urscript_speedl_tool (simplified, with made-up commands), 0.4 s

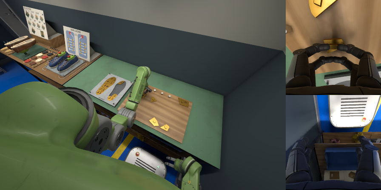R 239 847 -18, 0 100 0, -89 0 46, 126, tips 18 -74 147, 18 74 147, -18 74 147, -18 -74 147. L -6 685 500, -4 100 4, -70 0 -71, 14, tips 19 15 130, 18 -15 130, -18 -6 130, -18 5 130. Base. Head 27 54. Camera 1532, 0 81 58, 100 0 0

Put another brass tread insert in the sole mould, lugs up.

right: speedl(in_tool([0.001, 0.000, 0.000, 0.00, 0.00, 0.00]), a=5)
right: rq_move(0)
right: set_thumb([0.000, 0.000, 0.000])
right: set_index([0.000, 0.000, 0.000])
right: set_middle([0.000, 0.000, 0.000])
right: set_ring([0.000, 0.000, 0.000])
left: speedl(in_tool([-0.116, 0.096, -0.053, 0.01, 0.00, 0.08]), a=5)
left: rq_move(255)
left: set_thumb([0.000, 0.000, 0.000])
left: set_index([0.000, 0.000, 0.000])
left: set_middle([0.000, 0.000, 0.000])
left: set_ring([0.000, 0.000, 0.000])
set_base([0.000, 0.000, 0.000])
set_head([0.00, 0.00])
